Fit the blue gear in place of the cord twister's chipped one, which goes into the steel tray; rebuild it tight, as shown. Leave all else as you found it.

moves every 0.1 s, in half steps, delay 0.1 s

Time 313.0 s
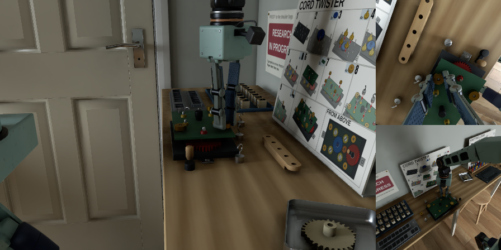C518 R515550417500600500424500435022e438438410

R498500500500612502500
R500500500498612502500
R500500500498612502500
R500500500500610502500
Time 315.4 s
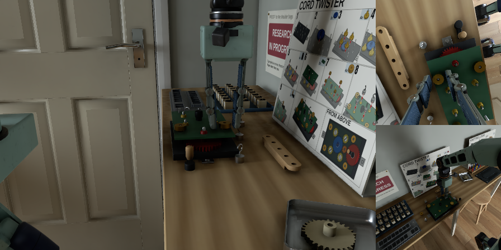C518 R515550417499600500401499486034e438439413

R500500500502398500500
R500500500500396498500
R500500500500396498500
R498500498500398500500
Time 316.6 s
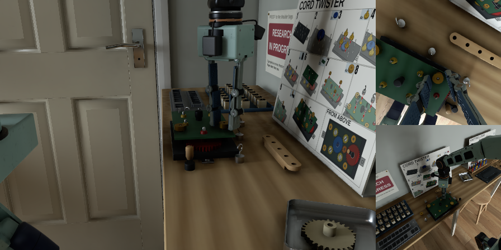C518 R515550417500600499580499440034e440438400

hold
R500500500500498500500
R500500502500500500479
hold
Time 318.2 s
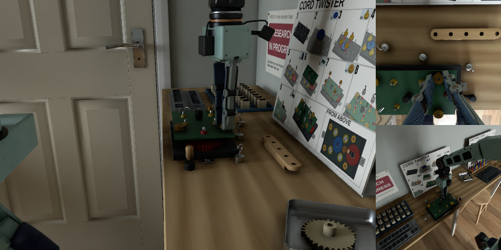C518 R515550418500600500523500403022e439438404

R500500498500610502500
R500500498500610500500
R500500498498604500500
R500500498498576502500
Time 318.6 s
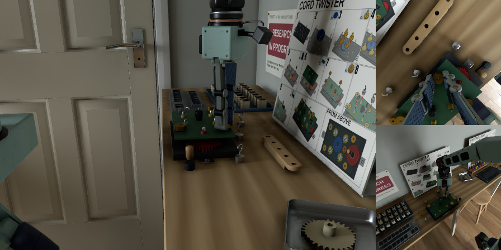C518 R515550418500600500444500417022e439438408

R500500498500550500500
R500500498500536500500
R500500498498534500500
R500500498498534500500
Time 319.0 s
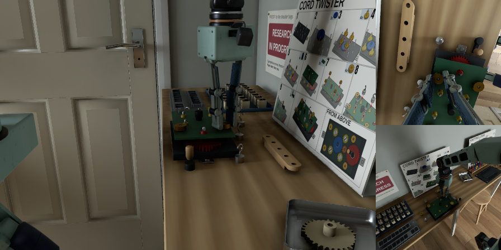C518 R515550418500600501412500453022e438438411

R500500498500534500500
R500500498500534502500
R500500498500534502500
R500500498498534500500
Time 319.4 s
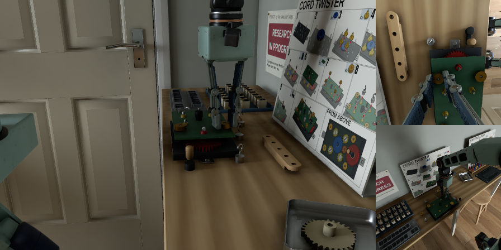C518 R515551418500600501403500475022e438439412

R500500498498534500500
R500500498500534500500
R500500498500534500500
R500500498500534502500
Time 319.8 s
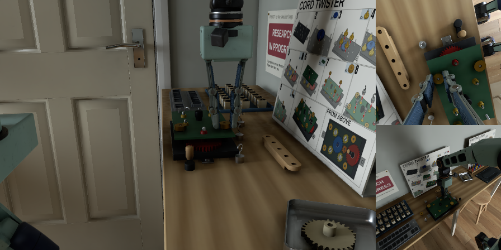C518 R515551418500600501400500501022e438439414

R500500498500534502500
R500500498498534500500
R500500498498536500500
R500500498500536502500
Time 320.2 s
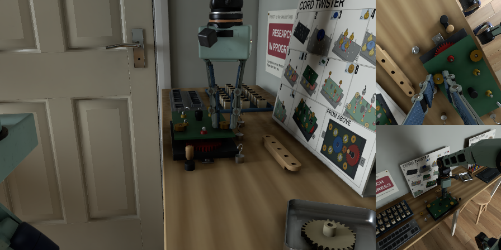C518 R515551418500600501404500527022e437439416

R500500498500534502500
R500500498498532500500
R500500498498534500500
R500500498500534500500
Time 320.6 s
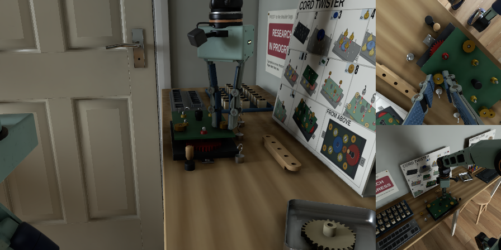C518 R515551418500600501414500552022e437439417

R500500498500534502500
R500500498500534502500
R500500498500534500500
R500500498500534500500
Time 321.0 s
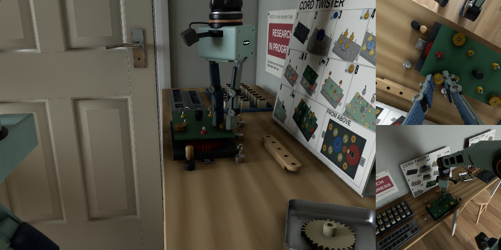C518 R515551418500600501431499573022e437440419

R500500498500536500500
R500500498500534502500
R500500498500532502500
R500500498500520500500
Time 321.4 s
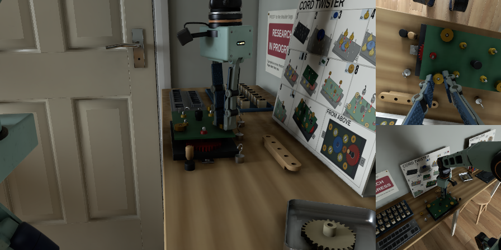C518 R515551418500600501453499588022e437440421

hold
hold
R500500498500500500512
hold
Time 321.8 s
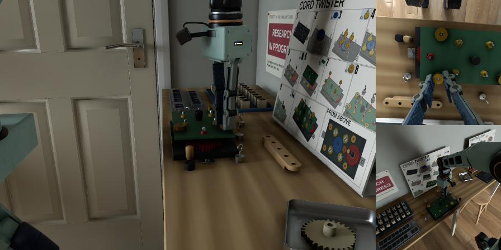C518 R515551418500600501461499592022e437440422

hold
hold
R500500502500492500500
R500500500500456500500
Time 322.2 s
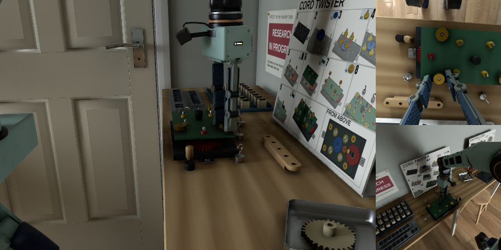C518 R515551417500600501461499592034e437440421

R500500500500416500500
R500498500500400498500
R500498500500398498500
R500500500500396500500
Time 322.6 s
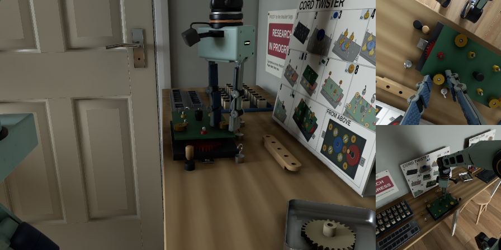C518 R515551417500600501420500561034e437439418

R500502500500398500500
R500500502500398500500
R500498500500404500500
R500500500500442500500
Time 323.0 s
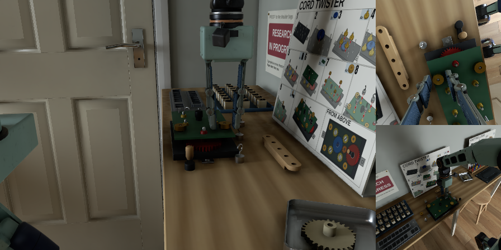C518 R515550417499600500403499477034e438439412

R500500500
R500500500500498500500
R500500500500500500479
hold
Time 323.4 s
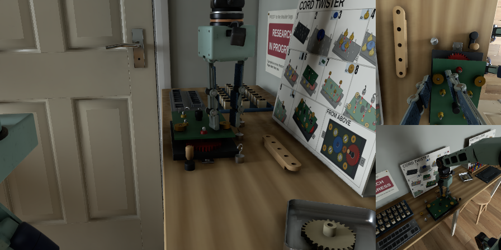C518 R515550417499600500408499461034e438439412

hold
hold
hold
hold
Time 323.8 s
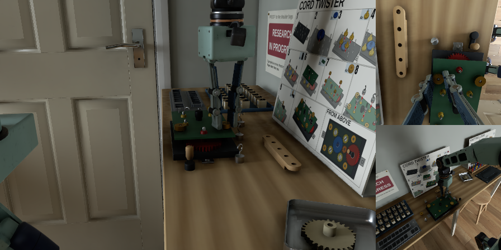C518 R515551417499600500408499461022e438439412

R500500500500502500500
R500500500500514500500
R500500498500528500500
R500500500500534500500
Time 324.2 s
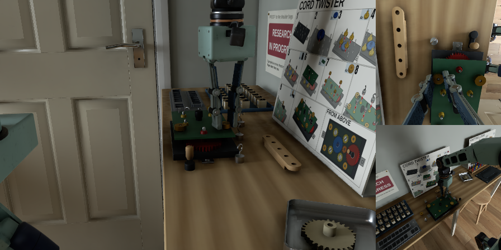C518 R515551417499600500405499467022e438439412

R500500500500536500500
R500500500500536500500
R500500500500534500500
R500500500500534500500
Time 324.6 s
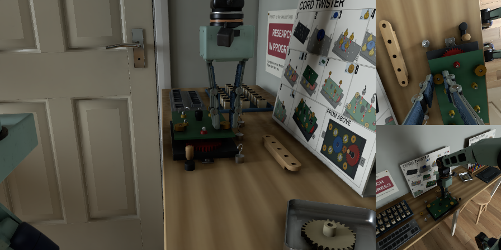C518 R515551417499600500400499490022e438439413

R500500500500534500500
R500500500500500500500
hold
hold
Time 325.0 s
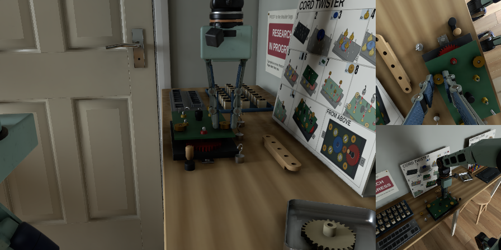C518 R515551417500600500400500506022e438439414

hold
hold
R500500500500498500512
hold
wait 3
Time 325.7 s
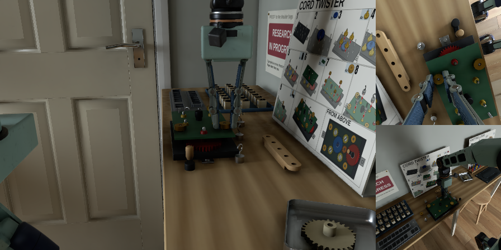C518 R515551417500600500400500503023e438439414

hold
hold
R500486502500496500500
R500466502500488500500
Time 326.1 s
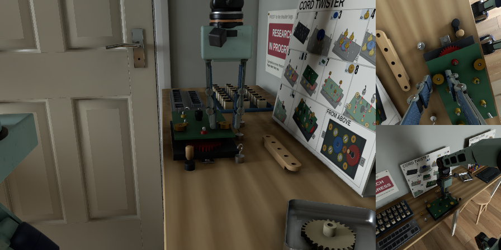C518 R515550417499600500400499502034e438439414

R499462512500476500500
R497472526500462500500
R495484551500450500500
R493492573500440500500
